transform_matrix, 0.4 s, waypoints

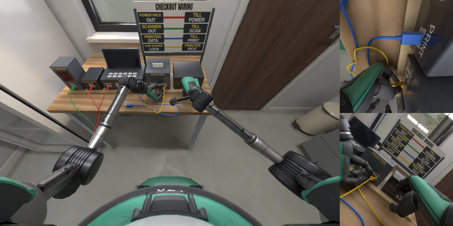R 574 -71 880, 50 8 -86, 85 15 50, 31, tips 15 24 125, 21 69 125, 4 70 125, -12 70 121, -28 71 109. L 624 39 852, 65 -75 -11, 21 4 98, 0, tips 14 -37 124, 16 -59 126, 7 -45 63, -10 -43 56, -22 -42 51. Base. Head 0 49. Camera 123 0 1304, 58 0 -82, 0 -100 0
right matrix: -0.166 0.851 0.498 0.574 0.986 0.145 0.082 -0.071 -0.003 0.505 -0.863 0.880; gripper: 0.031; thumb: 0.015 0.024 0.125; index: 0.021 0.069 0.125; middle: 0.004 0.070 0.125; ring: -0.012 0.070 0.121; little: -0.028 0.071 0.109
left matrix: 0.734 0.206 0.648 0.624 0.655 0.039 -0.755 0.039 -0.181 0.978 -0.106 0.852; gripper: 0.000; thumb: 0.014 -0.037 0.124; index: 0.016 -0.059 0.126; middle: 0.007 -0.045 0.063; ring: -0.010 -0.043 0.056; little: -0.022 -0.042 0.051
base: 0.000 0.000 0.000
head: -0.001 0.849

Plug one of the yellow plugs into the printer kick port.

right matrix: -0.166 0.851 0.499 0.572 0.986 0.145 0.082 -0.082 -0.003 0.505 -0.863 0.883; gripper: 0.030; index: 0.021 0.070 0.125; ring: -0.012 0.069 0.121; little: -0.028 0.072 0.109
left matrix: 0.735 0.210 0.644 0.619 0.655 0.025 -0.755 0.040 -0.175 0.977 -0.119 0.850; thumb: 0.014 -0.040 0.123; index: 0.017 -0.054 0.125; middle: 0.007 -0.044 0.064
base: 0.000 0.000 -0.001
head: -0.003 0.848
